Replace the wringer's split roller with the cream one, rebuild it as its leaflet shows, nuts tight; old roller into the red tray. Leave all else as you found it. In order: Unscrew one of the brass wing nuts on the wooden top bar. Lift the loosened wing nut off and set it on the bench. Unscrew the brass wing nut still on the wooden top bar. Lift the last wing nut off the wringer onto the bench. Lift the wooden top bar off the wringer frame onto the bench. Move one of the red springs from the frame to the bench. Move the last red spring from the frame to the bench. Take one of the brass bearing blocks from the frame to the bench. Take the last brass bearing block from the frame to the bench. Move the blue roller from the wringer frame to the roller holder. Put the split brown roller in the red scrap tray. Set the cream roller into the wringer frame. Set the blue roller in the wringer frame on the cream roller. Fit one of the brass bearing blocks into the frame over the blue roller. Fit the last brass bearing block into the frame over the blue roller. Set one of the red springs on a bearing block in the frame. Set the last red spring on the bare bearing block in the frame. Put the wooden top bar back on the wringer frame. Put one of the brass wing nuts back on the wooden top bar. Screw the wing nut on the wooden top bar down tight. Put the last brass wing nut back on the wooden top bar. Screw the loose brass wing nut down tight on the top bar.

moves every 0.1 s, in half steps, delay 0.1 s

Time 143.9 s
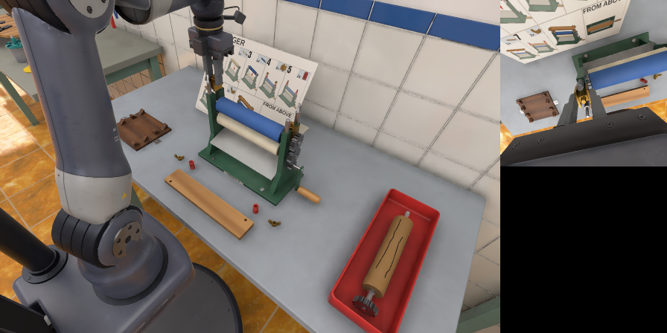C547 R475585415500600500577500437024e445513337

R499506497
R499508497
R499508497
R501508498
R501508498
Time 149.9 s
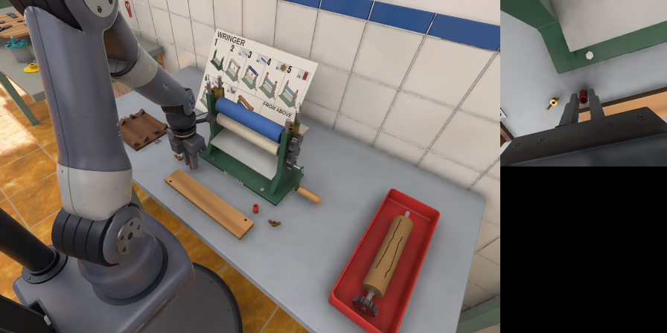C547 R455644390500600500577500437016e443516344

hold
hold
R500496500
R500480500
R500460500
R501440498
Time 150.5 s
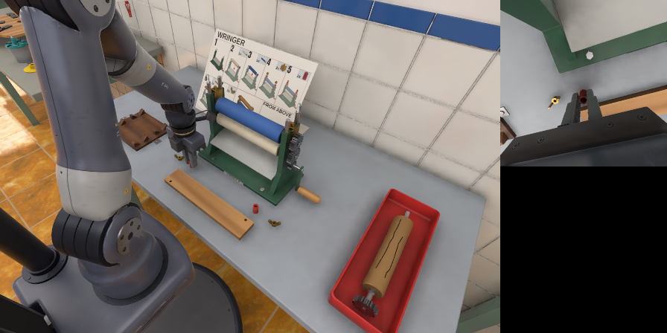C547 R455640391500600500577500437015e442514340

R503422499
R504408501
R505400503
R506398506
R507396507
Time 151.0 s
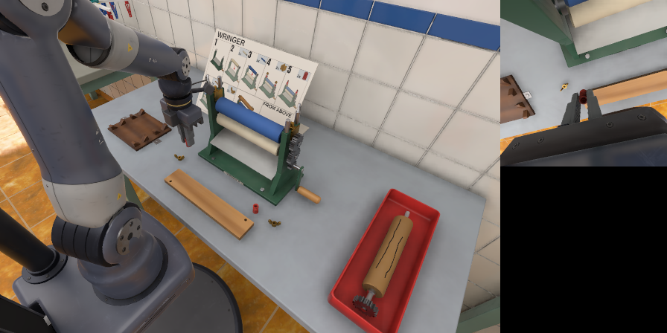C547 R456615392500600500577500437015e438510323

R511396509
R514398514
R517402521
R521402526
R529406532
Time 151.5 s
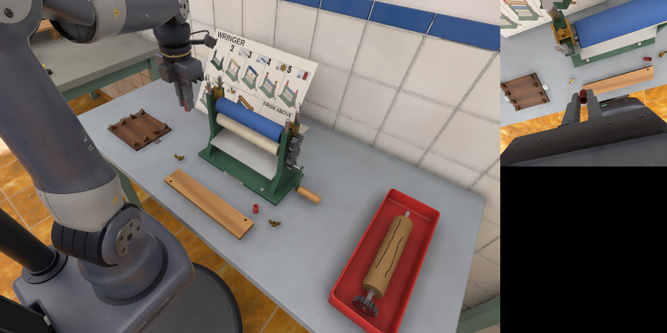C547 R460587396500600500577500437015e436509318

R536414539
R541428547
R545442555
R547464556
R543482551
